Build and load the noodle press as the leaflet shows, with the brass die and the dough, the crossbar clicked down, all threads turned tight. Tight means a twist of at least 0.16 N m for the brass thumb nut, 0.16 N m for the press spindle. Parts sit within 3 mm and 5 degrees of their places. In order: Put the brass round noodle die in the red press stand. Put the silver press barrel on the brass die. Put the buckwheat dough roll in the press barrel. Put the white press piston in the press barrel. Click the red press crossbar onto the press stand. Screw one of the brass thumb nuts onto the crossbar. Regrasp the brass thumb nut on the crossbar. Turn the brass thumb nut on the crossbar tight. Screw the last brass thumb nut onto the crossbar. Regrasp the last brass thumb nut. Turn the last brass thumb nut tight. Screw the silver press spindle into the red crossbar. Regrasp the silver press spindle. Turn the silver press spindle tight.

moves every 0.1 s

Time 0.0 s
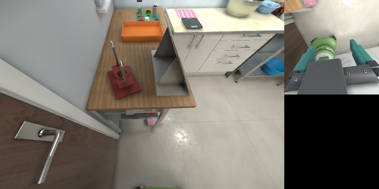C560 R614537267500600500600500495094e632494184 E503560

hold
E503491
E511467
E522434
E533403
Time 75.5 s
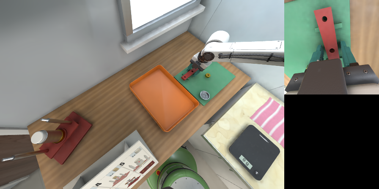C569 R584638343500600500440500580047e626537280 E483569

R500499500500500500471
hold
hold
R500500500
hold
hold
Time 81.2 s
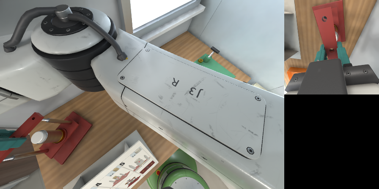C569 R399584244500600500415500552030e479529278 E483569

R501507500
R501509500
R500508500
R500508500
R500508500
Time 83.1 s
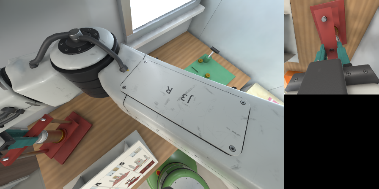C569 R399594245500600500415500552030e479535277 E483569

R501505500
R500500501
R500496501e500495501
R500495501e500494501
hold
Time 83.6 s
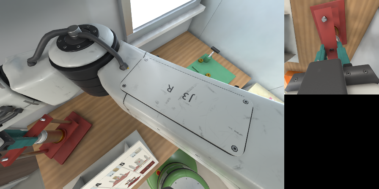C569 R400593244500600500415500552030e479534278 E483569

hold
R500497500500500500516
hold
hold
hold
hold
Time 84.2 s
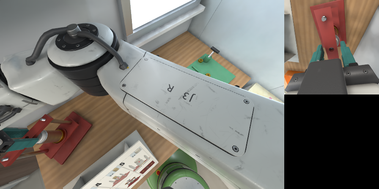C569 R399593245500600500415500552046e479533278 E483569

hold
R501494500
R501484500
R503478506
R508480517
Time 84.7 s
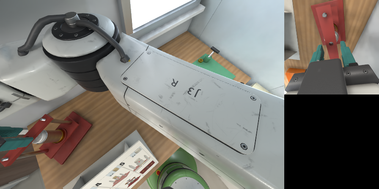C569 R400586246500600500415500552046e480531279 E483569

R516487529
R524494539e525496530
R530499543e532498534
R533502543e537502534
R536506541e537506531
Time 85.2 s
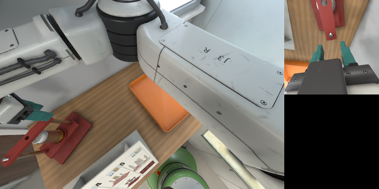C569 R415585267499600500415500552046e494530294 E483569

R538507540500499499500e540505529
R540508538e542504527
R541508535
R542509533
R544510532
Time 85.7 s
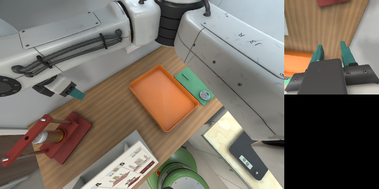C569 R437589287500600500414500552046e517533308 E483569

R545510531e547507516
R546510529500499500500e550503514
R546510527
R547510526
R548509525
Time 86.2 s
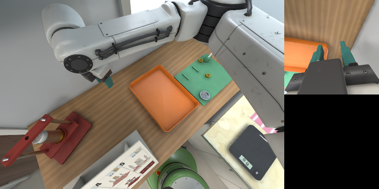C569 R462595302499600500414500551046e544537315 E483569

R549509524e551502502
R550509522
R550509521
R550509520
R551508519500499499500
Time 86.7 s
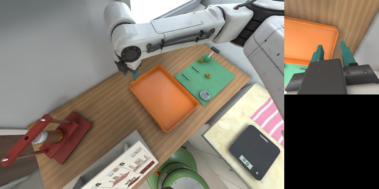C569 R489600313500600500414500551046e572539313 E483569

R552508517e549499487
R551508517e549499484
R552508516e548499481
R552507515500500500500e547500478
R553506514e544499476
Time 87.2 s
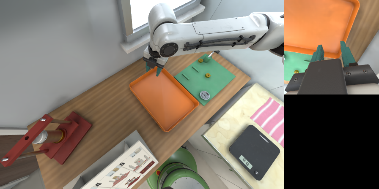C569 R517604322500600500413500550046e598539304 E483569

R553506513e541497475
R553506513e540495473
R553506512500499500500
R554505512
R554505511
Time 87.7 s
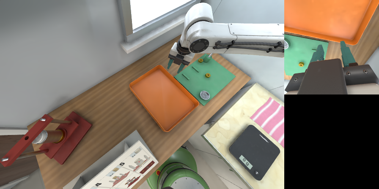C569 R545607328500600500413500549046e619538288 E483569

R554504510
R554504509e525494471
R554504508e523491472
R554504508
R554504508
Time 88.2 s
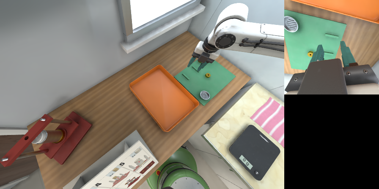C569 R574610333500600500413500549046e632535273 E483569

R554503507500499500500
R555504506
R555505506
R551507506e508497484
R546510505
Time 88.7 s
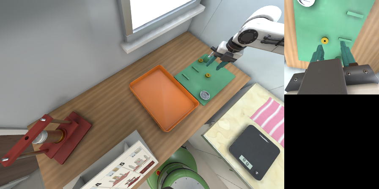C569 R600612336499600499412500548046e638534261 E483569

R534514503
R518518501
R506515500
R501507500
hold
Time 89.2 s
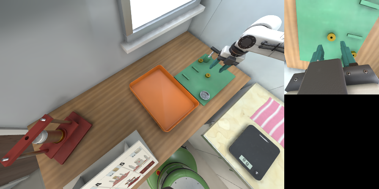C569 R610619337499600500412500548046e639538259 E483569

hold
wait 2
R500502500
R500508500e500507501
R500516500e500515501
R500520500e500520500
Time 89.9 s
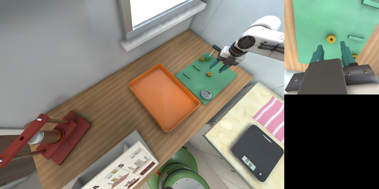C569 R610620337500600500412500548046e639536259 E483569

R500517500e500518500
R500510500e500511501
hold
hold
hold
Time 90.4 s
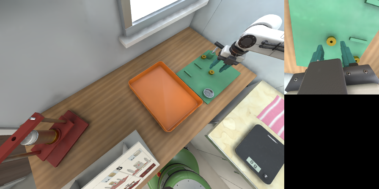C569 R610619337500600500412500548046e639537259 E483569

hold
R500502499
R500512499
R501522499
R500524500
R500519500501500499500
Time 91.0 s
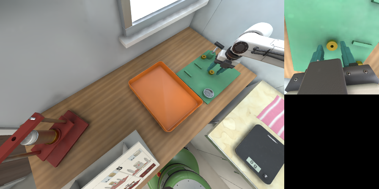C569 R610626337500600500412500548046e638541259 E483569

R500512500
hold
hold
hold
E506492
E522472
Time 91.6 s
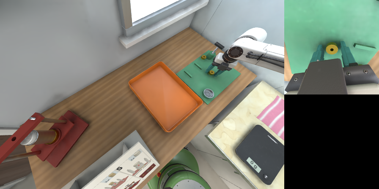C569 R611630336500600500413500549046e638544259 E483568

E539451
E546443
E535456
hold
hold
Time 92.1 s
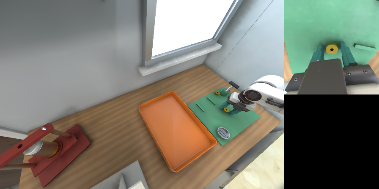C555 R627634310500600500423500564046e639547229 E494555

hold
hold
hold
hold
R500500500500500500473
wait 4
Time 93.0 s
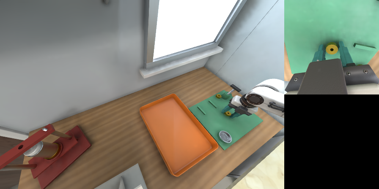C555 R628634309500600500424500564034e639548228 E494554

hold
hold
hold
R500499500
R499491500
R497481500
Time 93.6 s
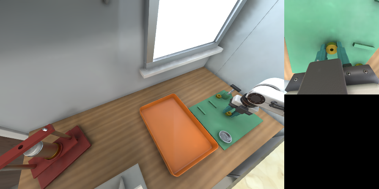C555 R627631309500600500424500564028e640547228 E494554

R485476500
R469477501
R455481502e499491511
R449484501e497493516
R445487500499499501500e496496518
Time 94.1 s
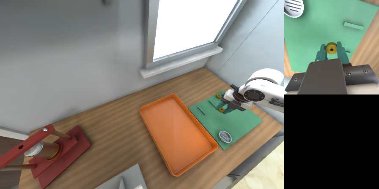C555 R607621309501600500423500564028e640542231 E494554

R444488499
R444489498
R444489498
R444489497
R444489496
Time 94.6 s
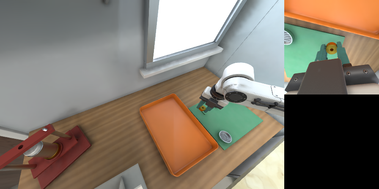C555 R577615308500600500423500564028e635543244 E494554

R445490495500499500500
R445490495e481500535
R444489495
R444489494
R445490493
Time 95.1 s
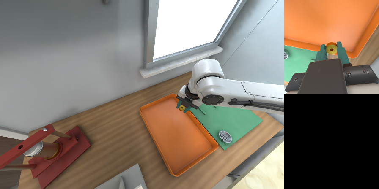C555 R547610305500600500423500563028e624544263 E494554

R445489493
R445488492
R445488491
R445488491e458496535
R445488491
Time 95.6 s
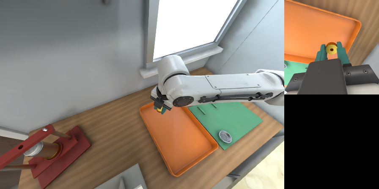C555 R518604301500600500423500563028e604545282 E494554

R446487490500499500500
R446487489
R446486489
R447486488
R447486488e448491517
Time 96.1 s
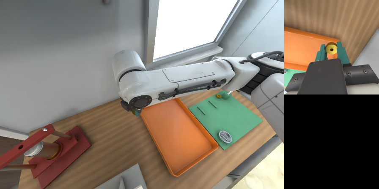C555 R489597295501600500422501563028e577543296 E494554

R446485487e446488514
R447485486
R447484486
R448484486500499501500
R448484485
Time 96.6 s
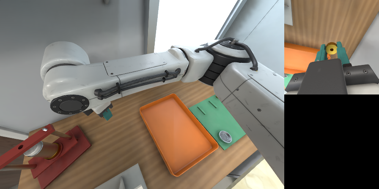C555 R463589289501600500422501562028e548538301 E494554

R448483484e448486496
R448483484
R448482484
R449483483
R449484482e450486482
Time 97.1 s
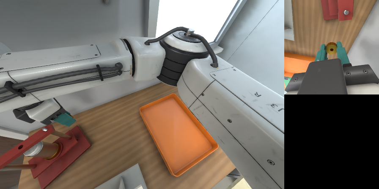C555 R433580279500600499421501562028e519531296 E494554

R450484482
R457487484
R467492487
R481496493
hold
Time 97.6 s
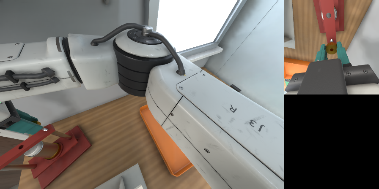C555 R415575273500600500421500562028e500527286 E494554

hold
hold
R501506500
R501513500
R501514500
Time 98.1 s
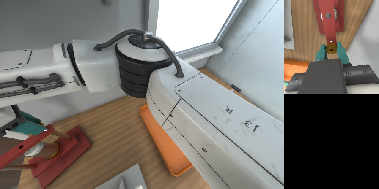C555 R415579273500600500421500562028e500529286 E494554

R501511500
R500510500
R500509500e499501500
R500505499
hold
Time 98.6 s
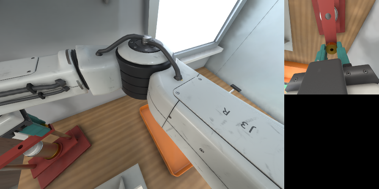C555 R415582273500600500421500562028e500530287 E494554

hold
R500501500500511500500
R500501500500524500500
R500501500500538500500
R500501500500548500500e500501500
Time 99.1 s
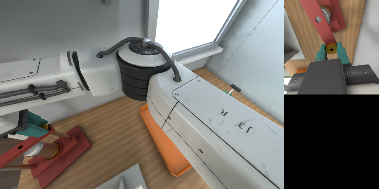C555 R415583273500600500453500588028e500531286 E494554

R500501500500553500500
R500501500500555500500
R500501500500555500500e500502500
R500501500500555500500
R500501500500555500500
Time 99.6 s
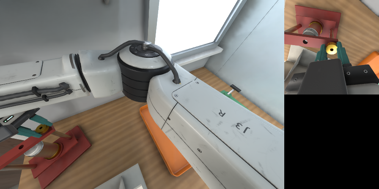C555 R415583273500600500549500587028e500533287 E494554

R500501500500555500500e500502500
R500501500500554500500
R500501500500554500500
R500501500500555499500e500503499
R500501500500555499500
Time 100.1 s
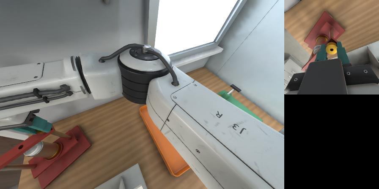C555 R415583273500600500600500506028e500534286 E494554

R500500500500555500500
R500500500500554500500e501503500
R500500500500554500500
R500500500500551500500
R500500500500532500500e500500500
